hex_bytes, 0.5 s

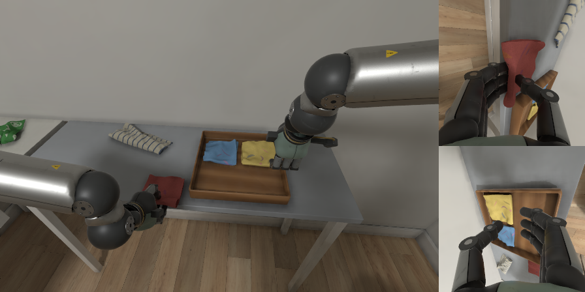R 171 404 436, 4 87 50, -7 50 -86, 30, tips 0 -25 145, 23 22 147, 0 23 147, -23 23 147. L -182 531 364, 6 70 71, 6 -71 70, 8, tips 0 14 144, 23 -12 146, 0 -12 146, -23 -11 146. Base. Camera 553, 0 65 76, 100 0 0

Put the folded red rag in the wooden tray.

800800800800800800C118008008008008008008008008008008008008027A8808800800800FFF8007FF808800813808800811803800811805800800800
